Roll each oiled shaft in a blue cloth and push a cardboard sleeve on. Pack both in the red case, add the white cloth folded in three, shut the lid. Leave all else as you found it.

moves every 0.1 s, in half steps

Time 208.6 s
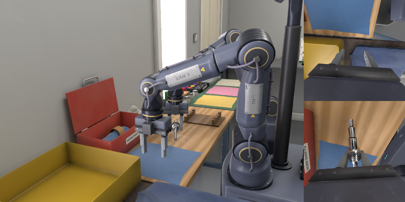C516 R517623543501600500599499489037e583529572 L494610464500600500589500455062e564524441

R468506431499526503500
R474510437498522501500
R477514442498520501500
R477516442500520500500
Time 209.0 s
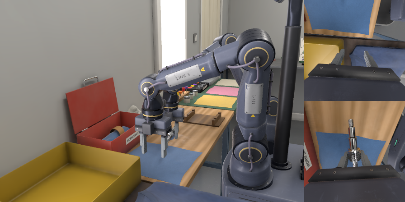C516 R511626530500600499596500473037e575532562 L494610464500600500589500455062e564524441

R478514446500518500500
R479514448500518500500
R480514454501518502500
R483516455501516502500
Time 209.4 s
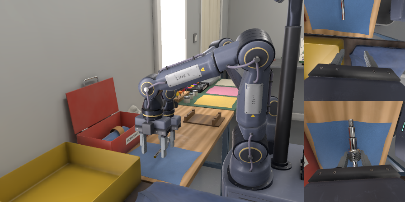C516 R506630519500600500592500460037e569536553 L494610464500600500589500455062e564524441

R487518466498512501500e475520479
R491520478498508501500e478516489
R497520490
R501518497
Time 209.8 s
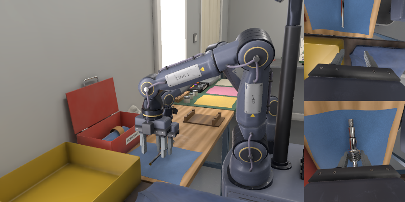C516 R504635515500600499589500455037e565539549 L494610464500600500589500455062e564524441

R503516501
R503512501
R503508501
R503506501
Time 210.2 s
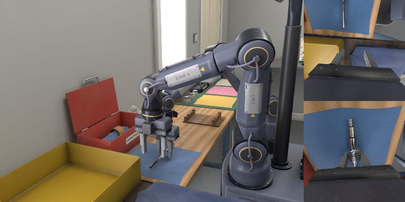C516 R504638515500600499590500455037e564541549 L494610464500600500589500455062e564524441

hold
R503500501
hold
hold
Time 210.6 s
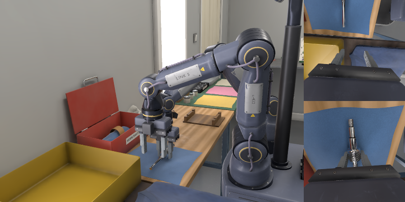C516 R504639515500600499590500455037e563541549 L494610464500600500589500455062e564524441

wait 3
R504494503 L504498503
L505498504
R504496503
hold
hold
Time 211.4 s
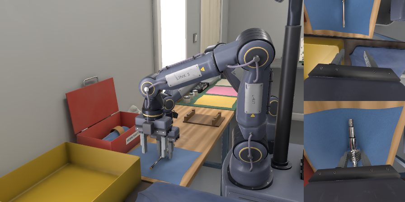C516 R505639515500600499590500455037e564541549 L494610465500600500589500455062e564524441

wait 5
R503494501500500500506
hold
R503498501500500500510
R503498501
R503494501500500500505
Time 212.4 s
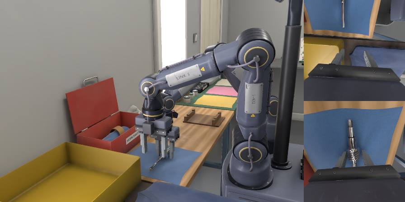C516 R505639515500600499590500455052e564541549 L494610465500600500589500455062e564524441

R503484501
R503474501
R503466501
R503464501
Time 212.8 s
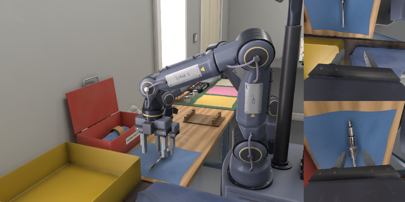C516 R505633515500600499590500456052e565539549 L494610465500600500589500455062e564524441

R501462502
R501466502
R503476501
R503488501
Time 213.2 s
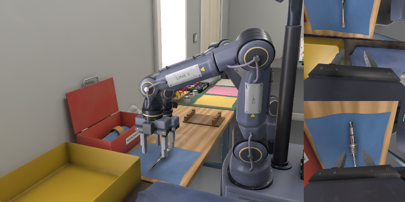C516 R505628515500600499590500456052e567537550 L494610465500600500589500455062e564524441

R503494501
hold
hold
hold
R503498501500496500500
